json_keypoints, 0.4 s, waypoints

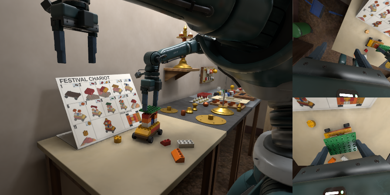R 453 -24 144, 0 2 -100, 18 -98 -2, 88. L 423 332 344, 1 0 -100, 19 -98 0, 88. Base. Camera -24 586 346, 62 -76 -21, -77 -64 3
{"right": {"points": [452.5, -26.5, 264.0, 442.8, 29.5, 145.2, 462.8, -77.1, 142.8]}, "left": {"points": [422.2, 331.9, 464.3, 433.7, 278.9, 344.3, 412.8, 385.3, 344.3]}, "base": [0.0, 0.0, 0.000]}

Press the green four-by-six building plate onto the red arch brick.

{"right": {"points": [452.7, -26.5, 259.4, 443.9, 24.5, 140.5, 462.1, -72.3, 138.4]}, "left": {"points": [421.8, 332.1, 464.2, 433.6, 278.9, 344.3, 412.7, 385.3, 344.1]}, "base": [0.2, 0.0, 0.000]}
